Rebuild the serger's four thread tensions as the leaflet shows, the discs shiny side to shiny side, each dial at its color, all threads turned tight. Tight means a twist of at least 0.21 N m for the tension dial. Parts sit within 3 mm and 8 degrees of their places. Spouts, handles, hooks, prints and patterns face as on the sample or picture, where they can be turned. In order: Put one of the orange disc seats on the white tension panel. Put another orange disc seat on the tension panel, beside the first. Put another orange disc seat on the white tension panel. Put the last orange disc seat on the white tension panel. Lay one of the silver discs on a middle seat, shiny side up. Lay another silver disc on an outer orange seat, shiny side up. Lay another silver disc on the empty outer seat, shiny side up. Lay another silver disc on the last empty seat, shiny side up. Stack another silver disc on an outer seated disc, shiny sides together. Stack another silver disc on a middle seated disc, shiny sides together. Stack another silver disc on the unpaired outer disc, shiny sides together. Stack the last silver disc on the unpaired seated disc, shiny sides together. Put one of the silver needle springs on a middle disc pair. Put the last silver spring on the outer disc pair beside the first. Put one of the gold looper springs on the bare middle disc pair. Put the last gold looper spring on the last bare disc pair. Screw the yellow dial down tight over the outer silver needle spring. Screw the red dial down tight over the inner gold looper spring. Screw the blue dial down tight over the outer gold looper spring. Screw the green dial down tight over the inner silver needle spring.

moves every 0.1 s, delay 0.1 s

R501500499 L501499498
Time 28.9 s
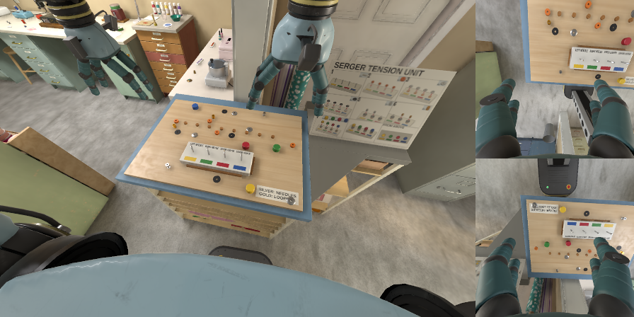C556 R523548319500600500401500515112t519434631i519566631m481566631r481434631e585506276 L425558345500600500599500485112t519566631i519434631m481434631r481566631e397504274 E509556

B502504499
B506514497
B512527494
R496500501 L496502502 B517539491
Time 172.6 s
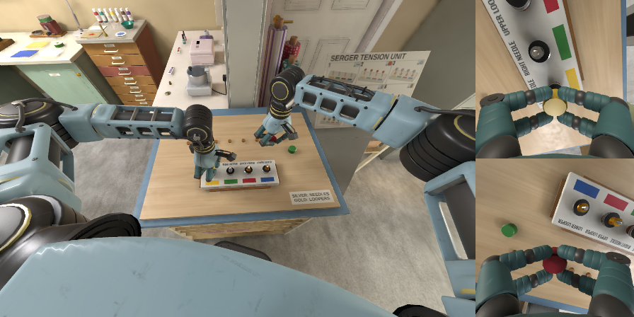C557 R530610341500600500409500458005t519490607i519511607m481510607r481490608e582547285 L476620318501600500454500411005t519511607i519490607m481491607r481511607e401555306 E515557

L501499499500565501500m500511491r500489491
L500499499500546501500t500496497i500508493m500507494r500492494
L500499499500525500500t500502500i500500498m500499499r500500499
Lt500507502i500493501m500492502r500506502
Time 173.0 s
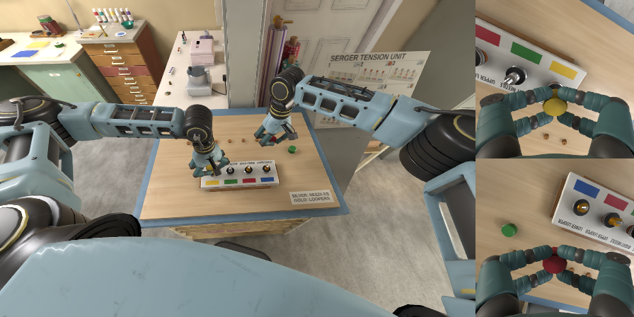C557 R530610341500600500409500458005t519490607i519511607m481510607r481490608e581547285 L476620318500600500408500461005t519511607i519490607m481490607r481511607e401555306 E515557

Lt500507502i500492502m500491502r500508502
Lt500506502i500493502m500492502r500507502
Lt500502501m500496501
L501500498i500499500m500499500r500501500
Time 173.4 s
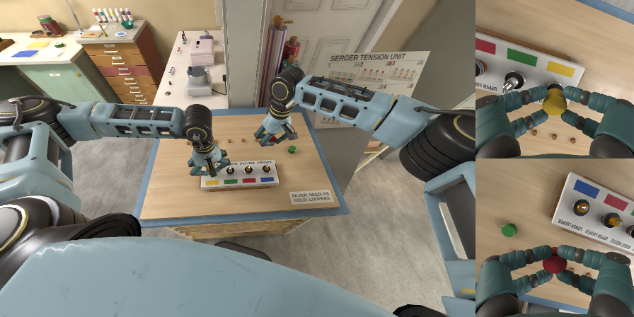C557 R530610341500600500409500458005t519490607i519511607m481510607r481490608e582547285 L476620318500600500406500465021t519519609i519482609m481482609r481518609e401555306 E515557

L501500498501496500500
L501500498501477500500i500501500m500501500r500499500
L501499499500455500500e501500501
L500499499500439500500
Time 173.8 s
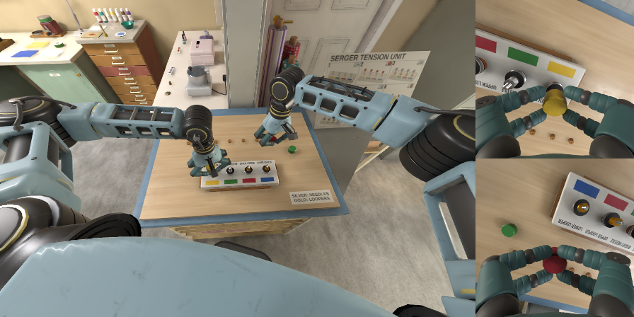C557 R529610341500600500409500458005t519490607i519511607m481510607r481490608e581547285 L476620318500600501413501451021t519519609i519482609m481482609r481518609e401555306 E515557

L500499499500433500500
L500499499500432500500
L501499499500432499500
L501499499500432499500e500501500
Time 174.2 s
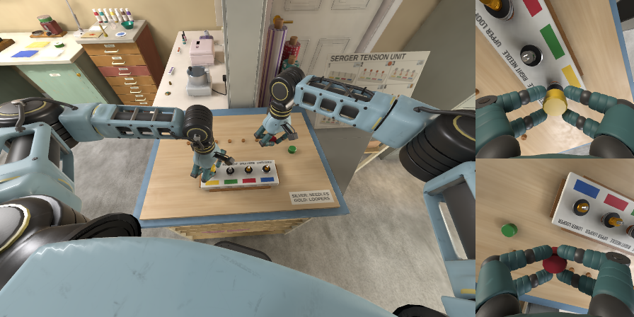C557 R530610341500600500409500458005t519490607i519511607m481510607r481490608e581547285 L476620318500600500474500403020t519519609i519482609m481482609r481518609e401556306 E515557

L500499499501432500500
L500499498501432500500
L500499498500432500500
L501500498500432499500
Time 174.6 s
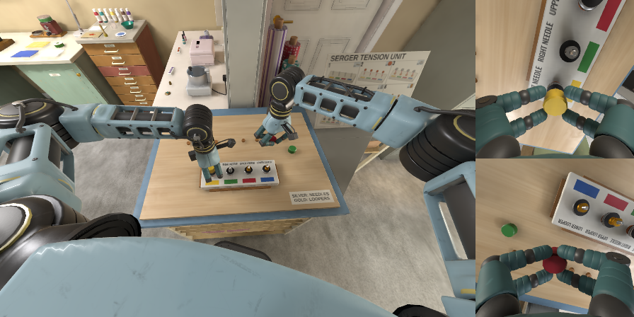C557 R529610341500600500409500458005t519490607i519511607m481510607r481490608e581547285 L476620318500600500554500416020t519519609i519482609m481482609r481518609e401557305 E515557

L501500499500432499500
L501499499501432500500e501501501
L500499499500432500500
L501499499500432500500
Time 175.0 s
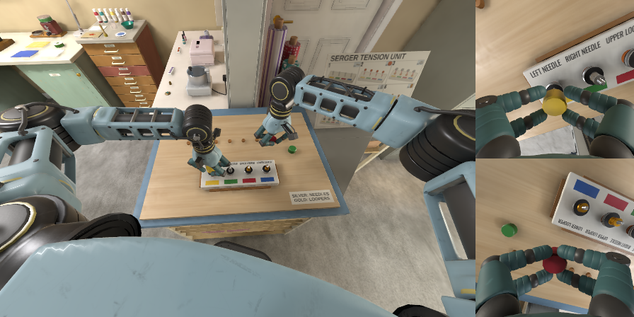C557 R530610341500600500409500458005t519490607i519511607m481510607r481490608e582547285 L476620318500600500599500483020t519519609i519482609m481482609r481518609e401558305 E515557

L501499499500432500500
L501499499500432500500
L500499499501432500500
L500500499501432500500
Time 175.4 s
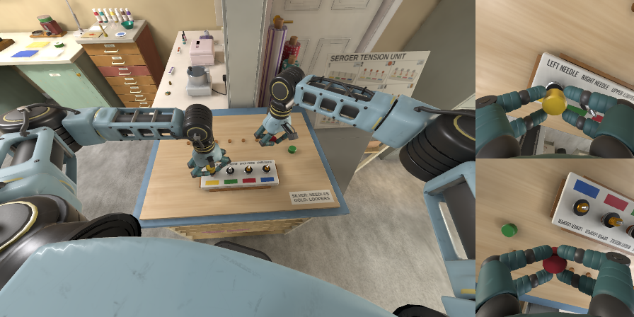C557 R530610341500600500409500458005t519490607i519511607m481510607r481490608e581547285 L476620318500600500579500562020t519519609i519482609m481482609r481518609e401559305 E515557

L500499499500432500500e500501500
L501499498500432499500
L501499498500432499500
L501500498500432500500
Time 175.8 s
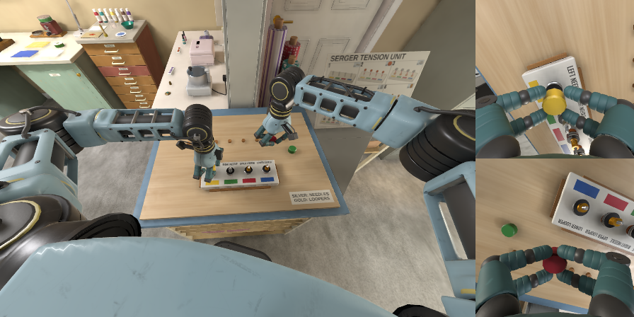C557 R530610341500600500409500458005t519490607i519511607m481510607r481490608e581547285 L476620318500600500497500600020t519519609i519482609m481482609r481518609e401560305 E515557

L500499499500432500500
L500499499500432500500
L500499499500436499500t500495500i500505500m500505500r500495500e499502499
L501500499500454500500
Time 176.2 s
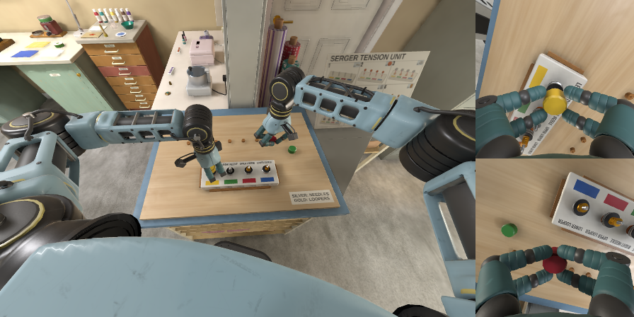C557 R530610341500600500409500458005t519490606i519511607m481510607r481490608e581547285 L476620318500600500431500573020t519518609i519482609m481482609r481518609e401562304 E515557

L501500499500475500500t500495500i500505500m500505500r500495500
Lt500495500i500505500m500505500r500495500
Lt500499500i500501500m500501500r500499500
L500501499t500496497i500506496m500506496r500494496
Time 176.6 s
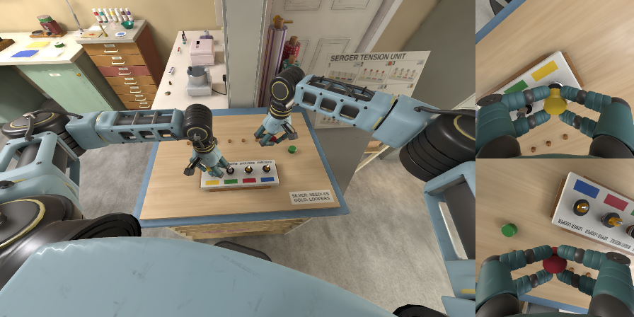C557 R530610341500600500409500458005t519490606i519511607m481510607r481490608e582547285 L476620318500600500412500548009t519513610i519487610m481487609r481513609e401562304 E515557

L500501499500504500500t500493493i500511490m500511490r500489490
L501501499500523500500t500490491i500515487m500515487r500485487
L501500499500545500500t500493495i500511492m500511492r500489492
L501499499500561500500t500494497i500510494m500509494r500491494
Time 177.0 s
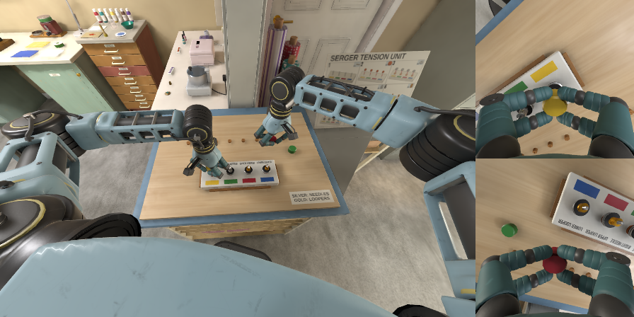C557 R529610341500600500409500458005t519490606i519511607m481510607r481490608e581547285 L476620318500600500420500560005t519511607i519490607m481490607r481510607e401562304 E515557

L500499499501567501500t500493496i500511493m500510493r500489493
L500499499501568501500t500492495i500513491m500512492r500488492e501494502
L501499499500568501500t500491494i500514489m500513490r500487490
L501499499500568500500
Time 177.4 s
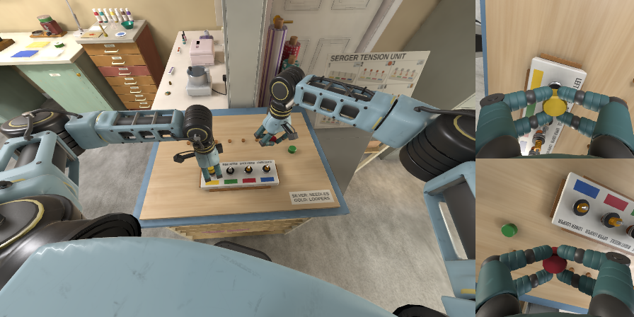C557 R530610341500600500409500458005t519490606i519511607m481510607r481490608e581547285 L476620318500600500488500599004t519510608i519490608m481490607r481510607e401560305 E515557

L501499499500568500500t500491493m500514489r500486489
L500499499500568500500
L500499499500568501500
L500499499500568501500e500494502
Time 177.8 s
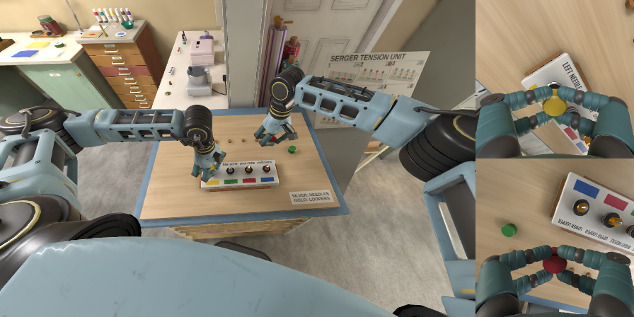C557 R530610341500600500409500458005t519490606i519511607m481510607r481490608e581547285 L476620318500600500565500576004t519510608i519490608m481490607r481510607e401560305 E515557

L501499499501569501500
L501499499501568500500
L501499499500568500500
L501499499500568500500
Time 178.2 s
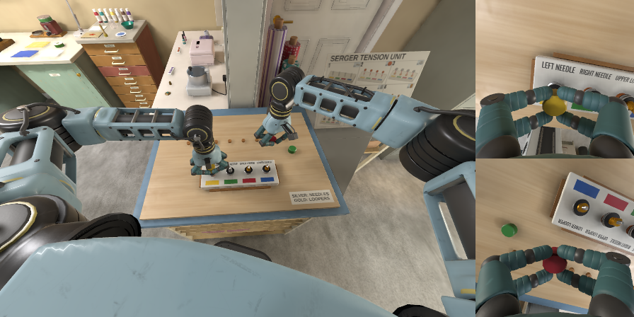C557 R530610341500600500409500458005t519490606i519511607m481510607r481490608e582547285 L476620318500600500600500503004t519510608i519490608m481490607r481510607e401558305 E515557

L501499499500568501500
L501499499501568500500
L501499499500568500500e501494502
L501500499500569500500
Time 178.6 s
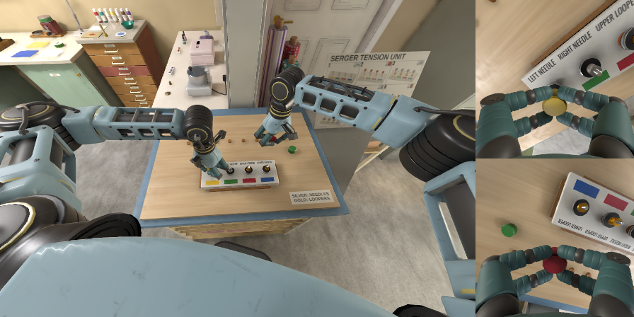C557 R530610341500600500409500458005t519490606i519511607m481510607r481490608e582547285 L476620318500600500569500428004t519510608i519490608m481490607r481510607e401557305 E515557

L501500499500569501500
L501499499500568501500
L501499499500568500500
L501500499500568500500
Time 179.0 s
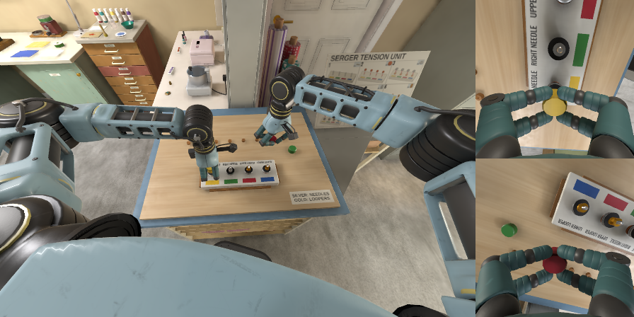C557 R530610341500600500409500458005t519490606i519511607m481510607r481490608e582547285 L476620318500600500493500400004t519510608i519490608m481490608r481510608e401555306 E515557

L501500499500568500500
L501500499500568501500e501495502
L501500499500564501500t500493495i500511492m500511492r500489492
L501500499500546501500t500498499i500504498m500504498r500496498
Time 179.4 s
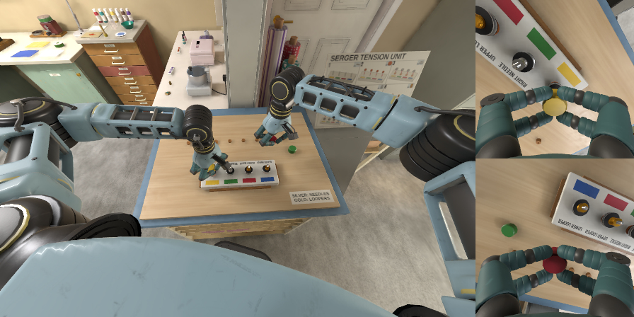C557 R530610341500600500409500458005t519490606i519511607m481510607r481490608e582547285 L476620318500600500422500438004t519510608i519490608m481490608r481510608e402554306 E515557

L501500499500525500500t500501500i500499500m500499500r500501500
Lt500503500i500497500m500497500r500503500
Lt500505500i500495500m500495500r500505500
Lt500506500i500494500m500493500r500506500
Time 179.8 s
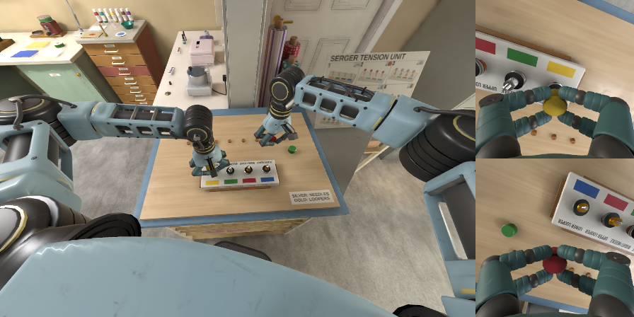C557 R530610341500600500409500458005t519490606i519511607m481510607r481490608e582547285 L476620318501600500406501465011t519514608i519487608m481487608r481513608e401554306 E515557

Lt500506501i500493501m500493501r500507501
L500499498t500503501i500496501m500496501
L500499498500496500500i500499501m500499501r500502501
L500499499500477500500t500499500r500499500
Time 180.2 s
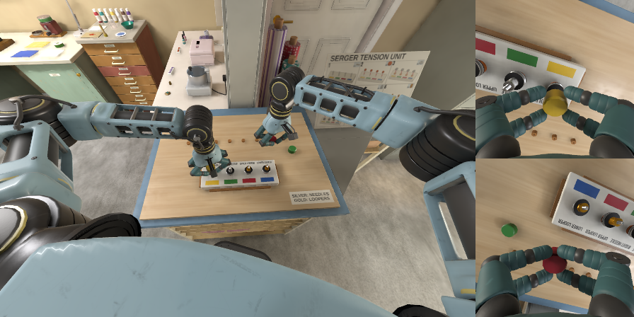C557 R529610341500600500409500458005t519490606i519511607m481510607r481490608e581547285 L476620318500600500406500465021t519519609i519481609m481481609r481519609e401554306 E515557

L500499499500455500500t500499500r500499500
L501499499500439500500
L501499499500434500500
L501499499501432500500e501501501
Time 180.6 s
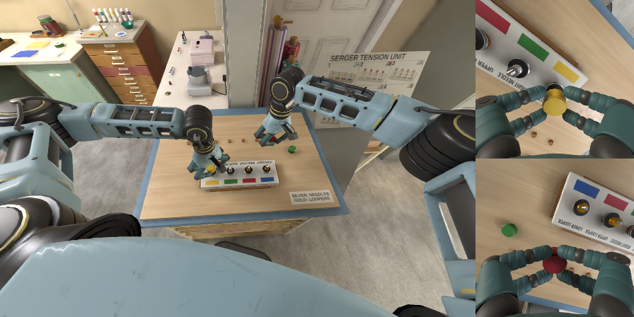C557 R530610341500600500409500458005t519490606i519511607m481510607r481490608e581547285 L476620318500600500437500422020t519518609i519482609m481482609r481518609e401556306 E515557

L500499498501432500500
L500499498501432499500
L500499498500432499500
L500500499500432499500
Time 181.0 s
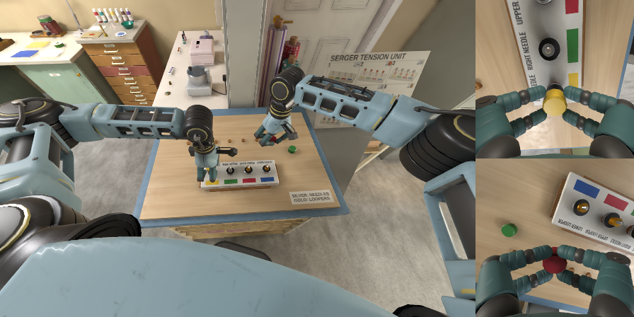C557 R529610341500600500409500458005t519490606i519511607m481510607r481490608e581547285 L476620318500600501515501401020t519518609i519482609m481482609r481518609e401556305 E515557

L501500499500432500500e501502501
L501499499500432500500
L501499499500432500500
L501499499500432499500
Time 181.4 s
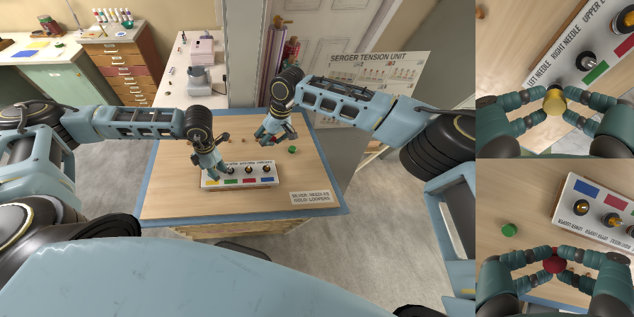C557 R530610341500600500409500458005t519490606i519511607m481510607r481490608e581547285 L476620318500600500583500445020t519518609i519482609m481482609r481518609e401557305 E515557

L500499499501432499500
L500499499501432500500
L500499498500432500500e502500501
L501500498500432500500
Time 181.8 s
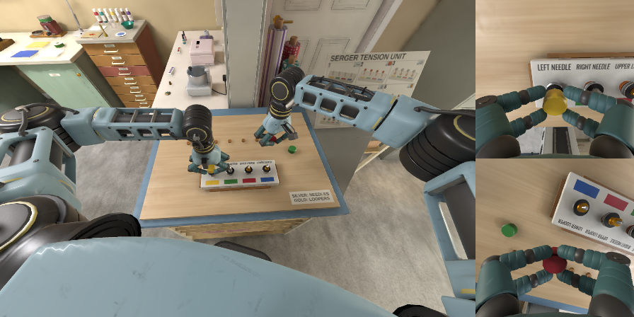C557 R530610341500600500409500458005t519490606i519511607m481510607r481490608e582547285 L476620318500600501597500525020t519518609i519482609m481482609r481518609e401559305 E515557

L501499499500432500500
L501499499500432500500
L501499499500432499500
L500500499500432499500
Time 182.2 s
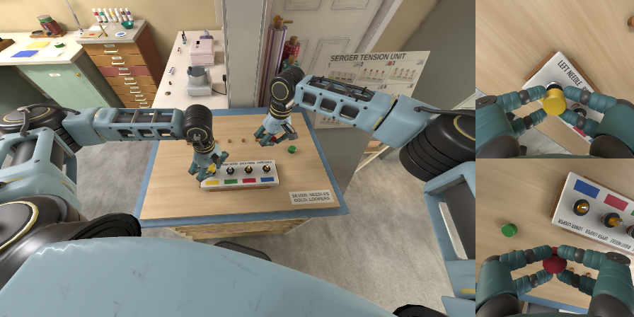C557 R529610341500600500409500458005t519490606i519511607m481510607r481490608e581547285 L476620318500600500538500593020t519518609i519482609m481482609r481518609e401560305 E515557

L500499499500432500500
L500499498500432500500
L501499499500432500500e502502501
L501500499500432500500
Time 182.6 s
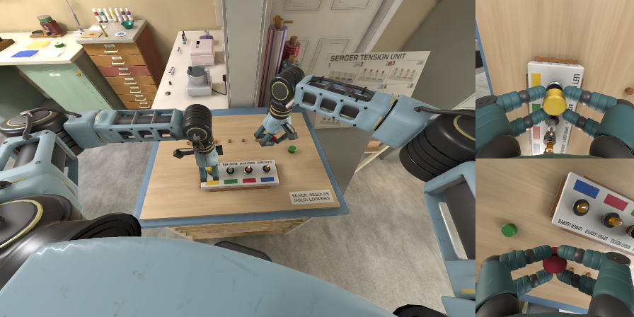C557 R530610341500600500409500458005t519490606i519511607m481510607r481490608e582547285 L476620318500600500466500594020t519518609i519482609m481482609r481518609e401561304 E515557

L501499499500436500500t500495500i500505500m500505500r500495500
L501499498500454500500
L500499499500475500500t500495500i500505500m500505500r500495500
L500500499t500499500i500505500m500505500r500495500
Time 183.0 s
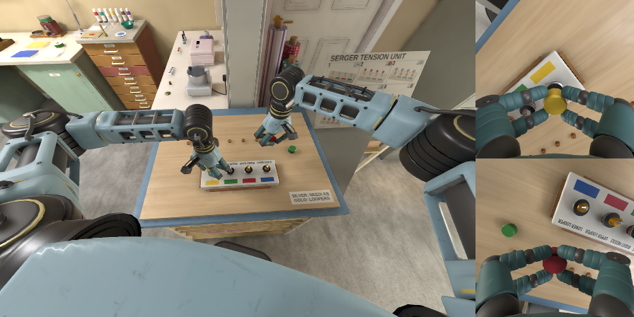C557 R530610341500600500409500458005t519490606i519511607m481510607r481490608e581547285 L476620318500600500414500551012t519514609i519486609m481486609r481515609e401562304 E515557

L500501499t500501500i500503500m500503500r500501500
Lt500496498i500506496m500506496r500495497
L500501499501504500500t500492495i500510492m500510492r500490493
L500501499500522500500t500491494i500512490m500512490r500487491
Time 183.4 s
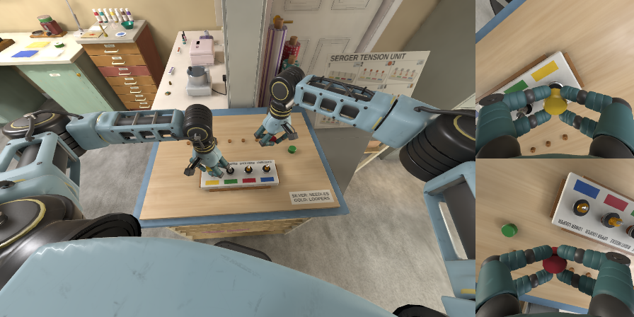C557 R529610341500600500409500458005t519490606i519511607m481510607r481490608e581547285 L476620318500600500412500548008t519512609i519489609m481489609r481512608e401562304 E515557

L500500499500544500500t500494496i500509493m500508493r500491493
L500500499500559500500t500493496i500510493m500510493r500491494
L500500499500565500500t500492495i500511492m500511492r500490493e501494502
L500500499500566500500t500492494i500513490m500513490r500488491
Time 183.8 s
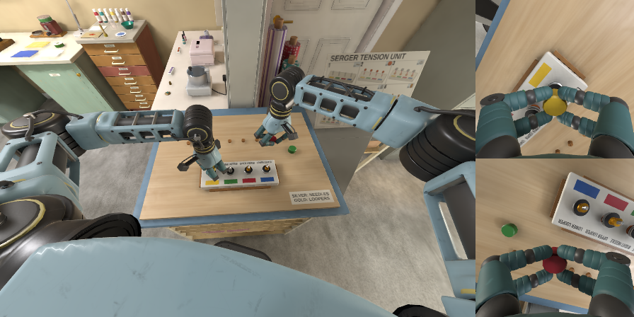C557 R529610341500600500409500458005t519490606i519511607m481510607r481490608e581547285 L476620318500600500448500585005t519511608i519490608m481490608r481510607e401561304 E515557

L500500499500566501500t500491493i500514489m500514489r500487490
L500500499501566501500
L501500499501566500500
L501500499500566500500
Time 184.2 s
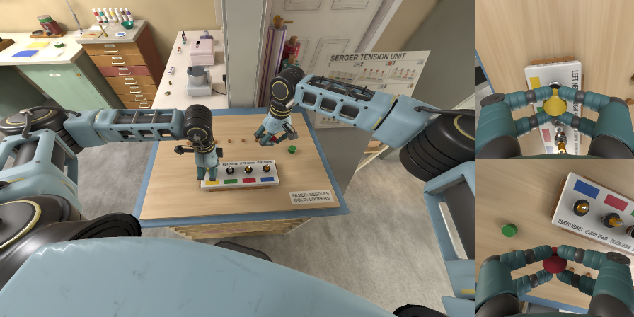C557 R529610341500600500409500458005t519490606i519511607m481510607r481490608e581547285 L476620318500600500525500597005t519511608i519490608m481490607r481510607e401560305 E515557

L501500499500566501500e500495502
L501500499500566501500
L501500499500566501500
L501500499500566500500
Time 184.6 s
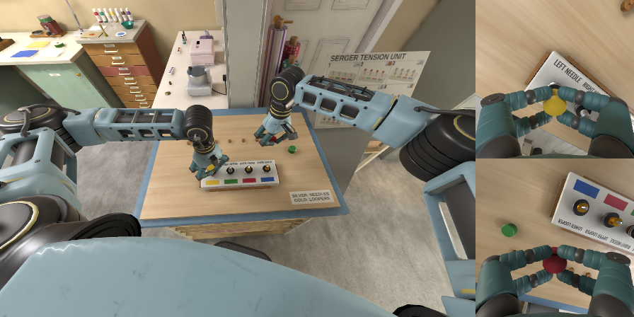C557 R530610341500600500409500458005t519490606i519511607m481510607r481490608e582547285 L476620318500600500587500549005t519511608i519490608m481490608r481510607e401558305 E515557

L501500499500567500500
L501500499501567500500
L501500499501566500500e502494502
L501500499500566500500
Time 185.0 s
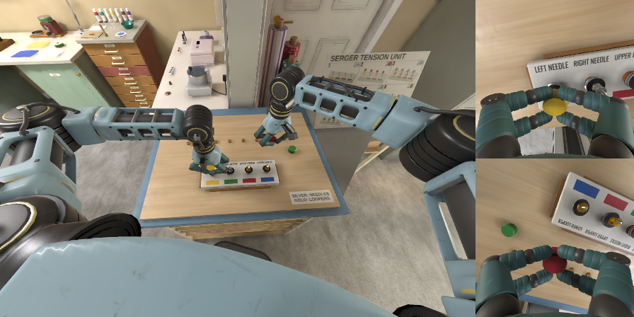C557 R530610341500600500409500458005t519490606i519511607m481510607r481490608e582547285 L476620318500600500595500470005t519511608i519490608m481490608r481510607e401558305 E515557

L501500499500566501500
L501500499500566501500
L501500499500566500500
L501500499500566500500
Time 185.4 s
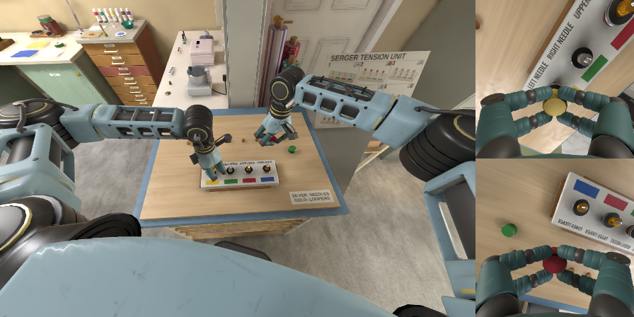C557 R530610341500600500409500458005t519490606i519511607m481510607r481490608e582547285 L476620318500600500545500410005t519511608i519490608m481490608r481510607e401556306 E515557

L501500499500566500500
L501500499500566501500
L501500499500565501500e501495502
L501500499500560501500
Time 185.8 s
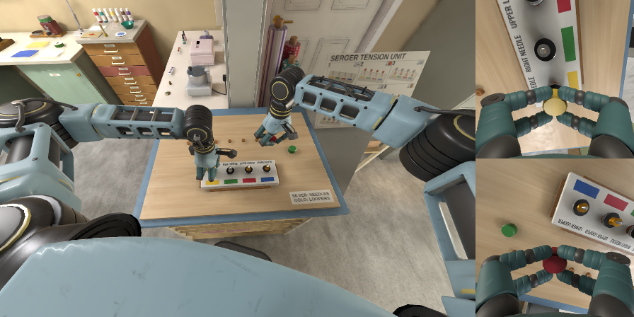C557 R530610341500600500409500458005t519490606i519511607m481510607r481490608e582547285 L476620318500600500457500410005t519511608i519490608m481490608r481510607e401555306 E515557

L501500499500553500500
L501500499500543500500
L500500498500533500500
L500500499500521501500
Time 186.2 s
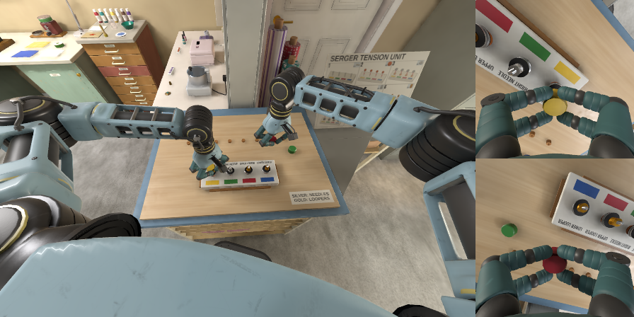C557 R530610341500600500409500458005t519490606i519511607m481510607r481490608e582547285 L476621318501600500418501442005t519511608i519490608m481490608r481510607e401555306 E515557

hold
hold
hold
hold
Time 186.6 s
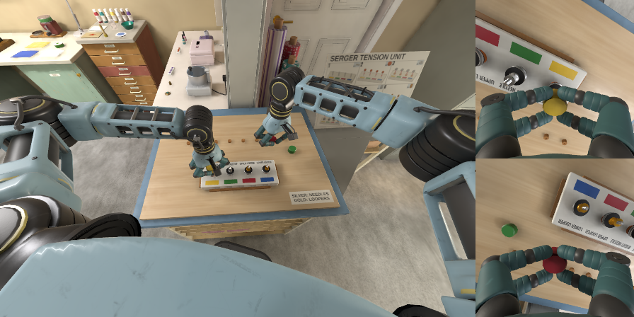C557 R529610341500600500409500458005t519490606i519511607m481510607r481490608e581547285 L476621318500600500412500453004t519511608i519490608m481490608r481510607e401554306 E515557

L500500499500510500500
L500500499500519500500
L500500499500518500500
hold
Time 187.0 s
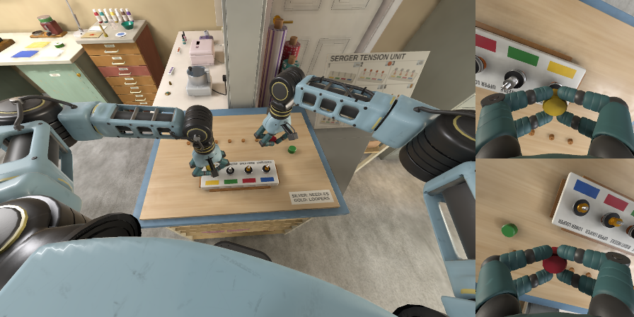C557 R529610341500600500409500458005t519490606i519511607m481510607r481490608e581547285 L476621318500600500406500467004t519511607i519490608m481490608r481510607e401554306 E515557

hold
hold
R496500495500494500500 L500499499t500493495i500511492m500510492r500490493
R492500491500487500500 Lt500498499i500504498m500504498r500496498
